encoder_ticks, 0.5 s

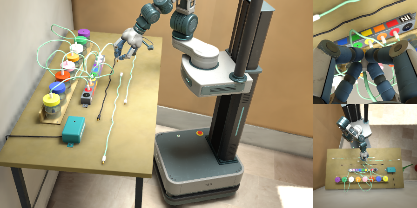R joints 59 -97 -5 135 24 24 13, 496 -31 182, 52 -7 -85, 85 19 50, 15, tips 0 -15 155, 14 0 153, 0 18 156, -19 0 156. Torso joints 582. Base. Camera 734 1453 1049, -23 -76 -61, -97 24 6
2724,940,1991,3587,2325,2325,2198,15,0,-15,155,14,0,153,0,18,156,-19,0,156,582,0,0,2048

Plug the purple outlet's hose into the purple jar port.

2829,1030,1915,3624,2326,2294,1934,0,0,-15,155,13,0,153,0,13,153,-13,0,154,582,0,0,2048
